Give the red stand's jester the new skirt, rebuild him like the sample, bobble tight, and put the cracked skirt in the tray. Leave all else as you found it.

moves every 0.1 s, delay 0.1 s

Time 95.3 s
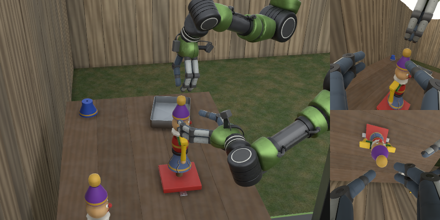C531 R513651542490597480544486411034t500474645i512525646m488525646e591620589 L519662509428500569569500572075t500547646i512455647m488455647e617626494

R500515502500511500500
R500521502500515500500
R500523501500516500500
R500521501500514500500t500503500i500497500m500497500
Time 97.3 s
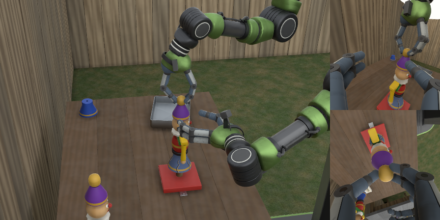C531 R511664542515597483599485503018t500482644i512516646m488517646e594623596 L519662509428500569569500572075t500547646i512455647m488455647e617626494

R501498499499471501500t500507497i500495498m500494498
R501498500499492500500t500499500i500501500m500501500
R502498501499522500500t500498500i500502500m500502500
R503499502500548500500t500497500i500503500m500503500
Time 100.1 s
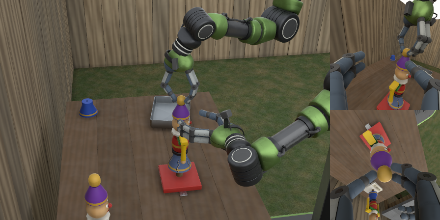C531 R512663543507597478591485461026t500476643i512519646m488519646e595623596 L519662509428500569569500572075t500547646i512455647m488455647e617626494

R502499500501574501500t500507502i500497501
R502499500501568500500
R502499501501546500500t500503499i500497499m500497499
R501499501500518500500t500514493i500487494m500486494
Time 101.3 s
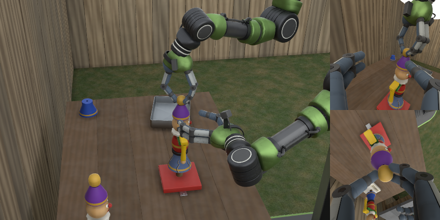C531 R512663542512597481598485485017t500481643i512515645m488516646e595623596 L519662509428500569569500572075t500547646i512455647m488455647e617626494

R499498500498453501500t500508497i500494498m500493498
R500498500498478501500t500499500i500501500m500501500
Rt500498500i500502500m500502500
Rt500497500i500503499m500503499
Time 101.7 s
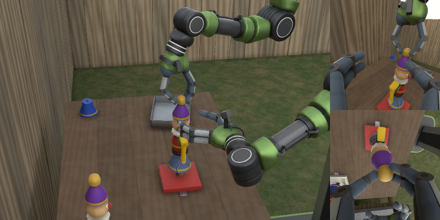C531 R512663542519597488593486535021t500480643i512517646m488517646e592622597 L519662509428500569569500572075t500547646i512455647m488455647e617626494

Rt500497500
R500499501m500502500
Rt500500499i500501500m500501500
R501499501t500502500
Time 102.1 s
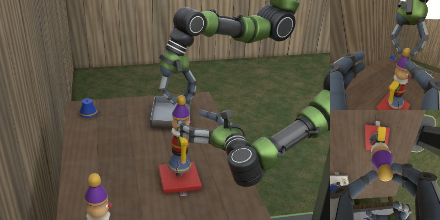C531 R511663542519597488593486535026t500477643i512519645m488520646e592622597 L519662509428500569569500572075t500547646i512455647m488455647e617626494

hold
R502499501500513500500
R502500502501537500500t500501500
R503500503501558500500t500499500i500503500m500503500
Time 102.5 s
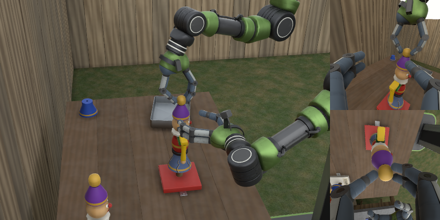C531 R512663542518597487595486528025t500479643i512520645m488520646e592622597 L519662509428500569569500572075t500547646i512455647m488455647e617626494

R503500502501570500500
R503499502500573501500
R502499501500574501500
R502499501500574501500t500496502i500498501m500497501
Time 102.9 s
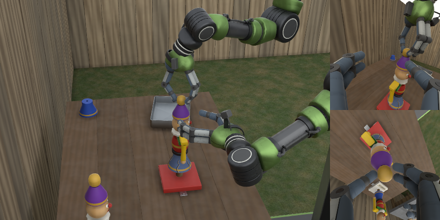C531 R512663543504597478586486451028t500477643i512522645m488523646e595623595 L519662509428500569569500572075t500547646i512455647m488455647e617626494

R502499500501573500500
R502499500501559500500t500496502m500496501
Ri500496501m500495500
R501499501500499500500i500496500m500495500
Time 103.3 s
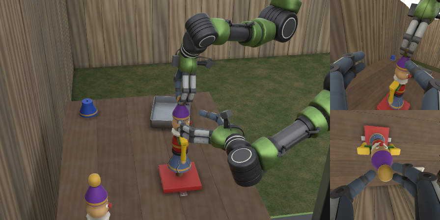C531 R512663543487598482525486404030t500474645i512521646m488520647e592621589 L519662509428500569569500572075t500547646i512455647m488455647e617626494

R499498502500465500500i500495500
R499499502500441500500t500509498i500495498m500494498
R498499502500429500500t500521493i500487495m500486494
R498499502500426501500t500531485i500478490m500477489
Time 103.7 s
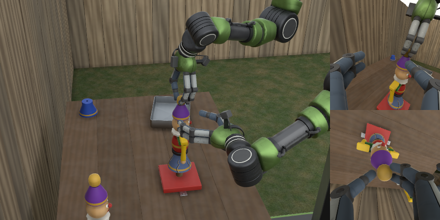C531 R512663542495598479560486421023t500477645i512517646m488516646e593621591 L519662509428500569569500572075t500547646i512455647m488455647e617626494

R498499501499425501500t500529485i500477489m500477488
R498498501499426501500t500529485i500475488m500475488
R499498500499427501500t500528486m500475488
R499498500499442502500t500514494i500487495m500487495
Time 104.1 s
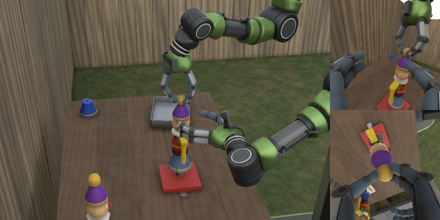C531 R512663542514598483599485496017t500481643i512516646m488514646e594623596 L519662509428500569569500572075t500547646i512455647m488455647e617626494

R499498501t500499500i500500501m500500501
R500498502498500501500t500498500i500501500m500502500
R500498503499534500500t500497500i500502500m500503500
R501499503499558500500t500497500i500503499m500503499
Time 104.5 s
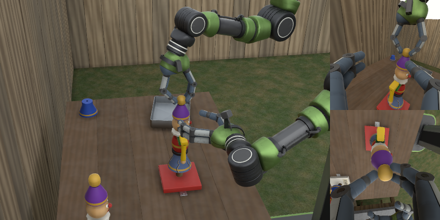C531 R512663542518598488595486528022t500479643i512518646m488517647e592622596 L519662509428500569569500572075t500547646i512455647m488455647e617626494

R502499503500570500500m500502499
R503499502500574501500i500503500m500501499
R503499501500574501500t500502500
R503499500501574501500t500504502i500497501m500501501
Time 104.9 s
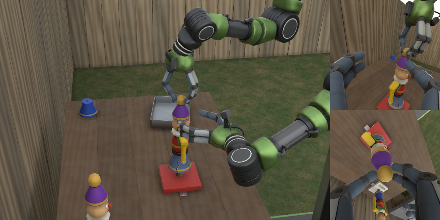C531 R512663543504597478586485451027t500476643i512520646m488520646e595623595 L519662509428500569569500572075t500547646i512455647m488455647e617626494

R502499500501573500500t500507502m500502501
R501499501501558500500t500501502
R501499501t500503499i500497499m500496499
R501499501500499500500t500516493i500487495m500485495
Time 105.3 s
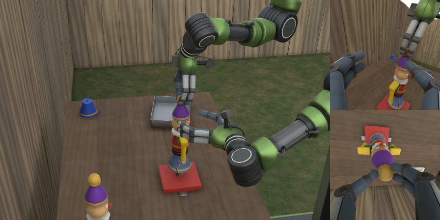C531 R512663543487598483526486404024t500480646i512519647m488521647e591621589 L519662509428500569569500572075t500547646i512455647m488455647e617626494

R500499501500465500500t500527486i500478490m500476491
R498499501499442500500t500522489i500482492m500483493
R498498501499430500500t500520490i500484493m500485494
R498498501499426501500t500522489i500482492m500483493
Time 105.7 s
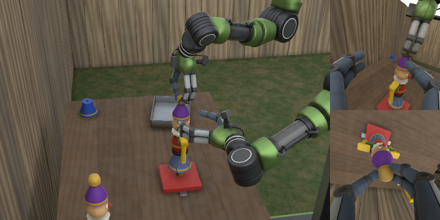C531 R512663543495598479560486421018t500482644i512517646m488517646e593622591 L519662509428500569569500572075t500547646i512455647m488455647e617626494

R499498500500425501500t500525487i500479490m500480491
R499498499499425501500t500528485i500476489m500478490
R499498499499427501500m500477490
R499498499498441501500t500515494i500488496m500488496
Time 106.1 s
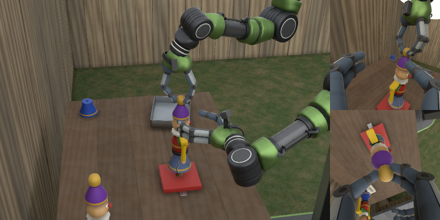C531 R512663542514598483599485496018t500482643i512516646m488516645e594623596 L519662509428500569569500572075t500547646i512455647m488455647e617626494

R500497500t500499500i500500501m500500501
R501497502499500501500t500498500i500501500m500502500
R502498503500534501500t500497500i500502499m500503499
R503499503500558501500t500497500i500503499m500503499
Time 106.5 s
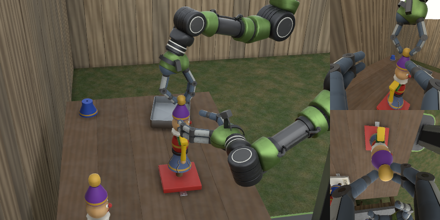C531 R511663542518598488595486528022t500480644i512518646m488519647e592622596 L519662509428500569569500572075t500547646i512455647m488455647e617626494

R503500502500570501500m500503500
R502500502500574501500t500498500m500502500
R502499501500575501500
R502499501500574501500t500504502i500497501m500497501
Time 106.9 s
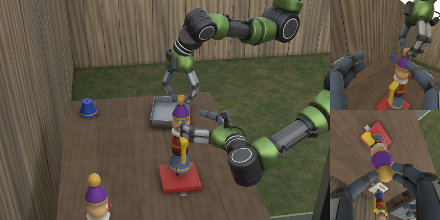C531 R512663543504598478586486451028t500477644i512521646m488522646e595623595 L519662509428500569569500572075t500547646i512455647m488455647e617626494

R503499500500573500500t500507502
R502499500500558500500t500502502
Rt500499500i500496500m500495500
R501499501501499500500t500512495i500491497m500491497
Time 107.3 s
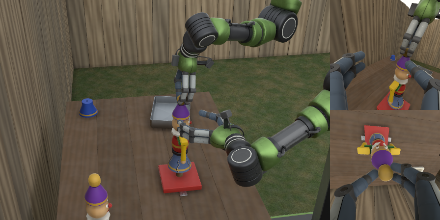C531 R512663543487597482526486404023t500479646i512519647m488519647e592621590 L519662509428500569569500572075t500547646i512455647m488455647e617626494

R500499501500465500500t500522490i500485494m500485494
R499499502500441500500t500521491m500488494
R498498502500429500500t500521491i500485494m500487495
R498498501500426500500t500522491i500484494m500485495
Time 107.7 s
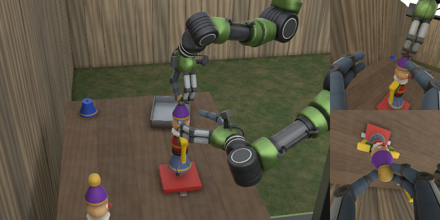C531 R512663543495598479560486421019t500481644i512517646m488517646e593622591 L519662509428500569569500572075t500547646i512455647m488455647e617626494

R499498500499425501500t500525489i500481492m500482493
R499498500499426501500t500526488i500480492m500481492
R499498500499427501500t500525488m500482492
R499498500499441502500t500513495i500490497m500491497
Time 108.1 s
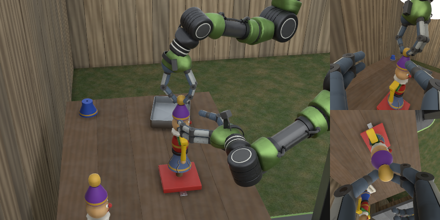C531 R512663542514598483599485495018t500482644i512517646m488516646e594623596 L519662509428500569569500572075t500547646i512455647m488455647e617626494

Rt500499500i500500501m500500501
R501498502498500501500t500498500i500501500m500501500
R502498503499534500500t500497500i500502499m500502499
R502499503499558500500t500497500i500503499m500503499
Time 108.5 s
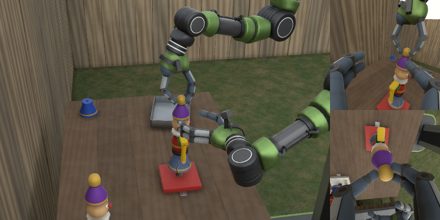C531 R512663542518598487595486527022t500479645i512518647m488518647e592622596 L519662509428500569569500572075t500547646i512455647m488455647e617626494

R502499503500570500500t500495500i500506500m500507500
R502499502500573501500t500494500i500506500
R503499501500574501500t500497500
R503499500501574501500t500505501i500496500m500495500
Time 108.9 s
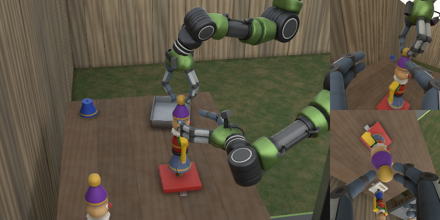C531 R512663543504597478586485451033t500474645i512524646m488524647e595623595 L519662509428500569569500572075t500547646i512455647m488455647e617626494

R502499500501573500500t500510501i500496500m500495500
R501499500501558500500m500495500
R501499501t500505500i500496500m500495500
R501499501500499500500t500499499i500496500m500495500
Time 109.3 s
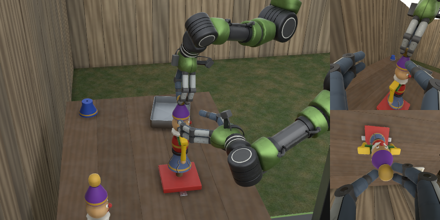C531 R512663543487598483526486404023t500480646i512521646m488520647e591621589 L519662509428500569569500572075t500547646i512455647m488455647e617626494

R500499501500465500500t500503499i500500501m500499500
R500499501500442500500t500514495i500493498m500493497
R499499502500430500500t500525489i500486494m500486494
R498499501499426500500t500527487i500482492m500482492
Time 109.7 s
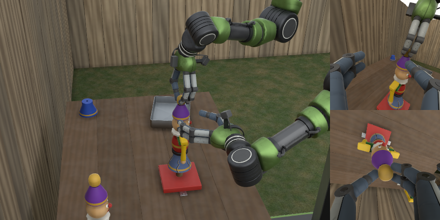C531 R512663543495598479560486421020t500481645i512518646m488518647e593621591 L519662509428500569569500572075t500547646i512455647m488455647e617626494

R499499500499425501500t500524489i500485494m500483493
R500498499499426501500t500522490
R500498499499427501500
R500498499499442501500t500512496i500493498m500491497
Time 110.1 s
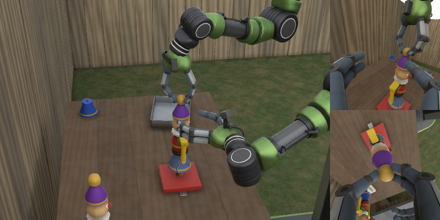C531 R511663542514598483599485496018t500483645i512518646m488517646e594623596 L519662509428500569569500572075t500547646i512455647m488455647e617626494

Rt500501500i500500501m500500501
Rt500498500i500501500m500501500
Rt500497500i500502500m500502500
Rt500497499i500503499m500503499
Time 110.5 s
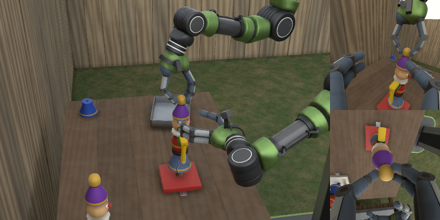C531 R511663542519598489593486535022t500481645i512519647m488519647e592622596 L519662509428500569569500572075t500547646i512455647m488455647e617626494

Rt500495500i500506500m500506500
Rt500494500i500505500m500506500
Rm500504500
R502499502499513500500
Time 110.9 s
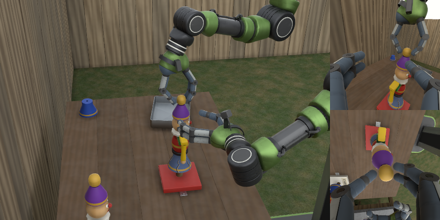C531 R511663542519598489593486535032t500475645i512524646m488525647e591622596 L519662509428500569569500572075t500547646i512455647m488455647e617626494

R502499503499537500500
R503499503499558500500
R503499502500570500500
R503499502500573500500
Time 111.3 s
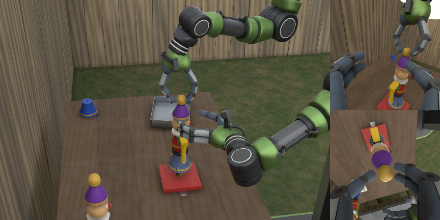C531 R512663543513597481599486492035t500473645i512525646m488525647e594623597 L519662509428500569569500572075t500547646i512455647m488455647e617626494

R503499501500574501500
R502499500501574501500t500507500i500492500m500495500
R502499500501573500500t500510500i500491500
R501499500501559500500i500496500m500495500
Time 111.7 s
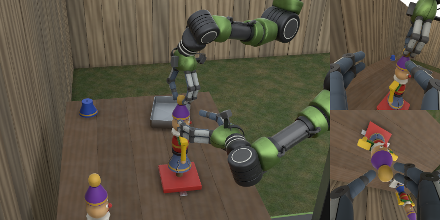C531 R512663543493597478557486419030t500476645i512522646m488524647e594622593 L519662509428500569569500572075t500547646i512455647m488455647e617626494

R501499501t500501500i500495500m500495500
R501499501500499500500t500497500i500500501m500495500
R500499501500465500500t500501500i500499500m500499500
R499499502500441500500t500514495i500492497m500492497
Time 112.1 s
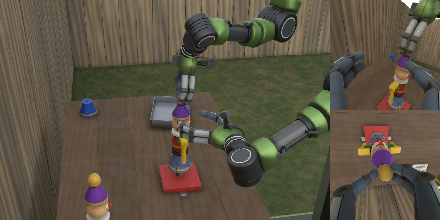C531 R512663543487597482528486405023t500478645i512519647m488518647e591620589 L519662509428500569569500572075t500547646i512455647m488455647e617626494

R498499502500429500500t500525489i500483492m500485493
R498499501499426500500t500522491i500485494m500486494
R498499500499426501500t500522491i500484494m500485494
R499498500499426501500t500523490i500482493m500483493
